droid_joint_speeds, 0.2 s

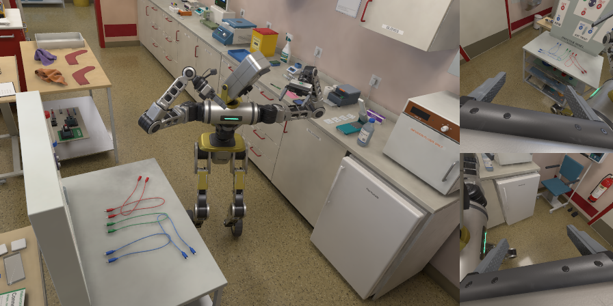R joints 100 41 -25 123 -62 91 6, 250 -78 467, 26 77 -58, 94 -7 33, 110. L joints 93 99 -13 123 -40 90 11, 205 271 472, 66 -56 -51, -67 -74 -5, 110. Torso joints 357. Base. Camera 1571 -309 1168, -79 18 -59, 13 98 11

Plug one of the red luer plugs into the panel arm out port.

[0.01, 0.00, 0.01, 0.01, 0.01, 0.00, 0.01, 0.00, 0.01, 0.01, 0.01, 0.00, 0.01, 0.01, 0.01, 0.00, 0.000, 0.146, 0.000, 0.01]
